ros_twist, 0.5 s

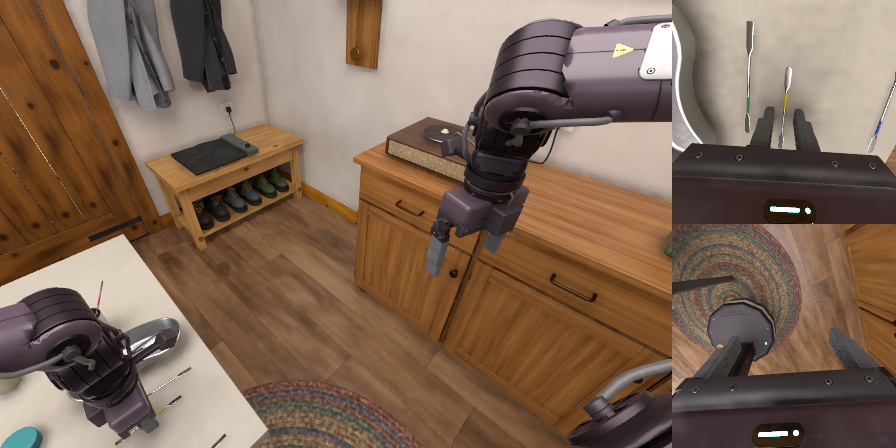R 357 -368 278, 0 0 -100, 0 -100 0, 110. L 465 171 13, 0 0 -100, -95 -32 0, 24. Base. Camera 133 -38 616, 70 -34 -63, -43 -90 0

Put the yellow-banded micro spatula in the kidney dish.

right_twist: {linear: {x: 0.000, y: 0.000, z: 0.000}, angular: {x: 0.00, y: 0.00, z: 0.00}}
right_gripper: {position: 0.110}
left_twist: {linear: {x: -0.001, y: 0.000, z: -0.004}, angular: {x: 0.00, y: 0.00, z: 0.00}}
left_gripper: {position: 0.000}
cmd_vel: {linear: {x: 0.000, y: 0.000}, angular: {z: 0.000}}
